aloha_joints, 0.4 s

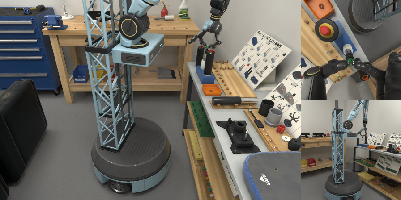R joints 4 30 48 124 -24 42 -104, 449 310 965, -12 3 -99, -95 28 12, 15, tips 0 -21 158, 30 115 165, 0 17 160, -30 113 166. Torso joints 509. Base. Camera 493 -1124 1450, -24 80 -55, 96 29 1
[0.078, 0.515, 0.838, 2.171, -0.421, 0.726, -1.816, 0.10, 0.000, -0.021, 0.158, 0.030, 0.115, 0.165, 0.000, 0.017, 0.160, -0.030, 0.113, 0.166, 0.509, 0.000, 0.000, 0.000]

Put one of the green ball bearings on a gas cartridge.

[0.075, 0.518, 0.833, 2.173, -0.426, 0.720, -1.813, 0.07, 0.000, -0.020, 0.157, 0.030, 0.119, 0.163, 0.000, 0.015, 0.159, -0.030, 0.113, 0.166, 0.509, 0.000, 0.000, 0.000]
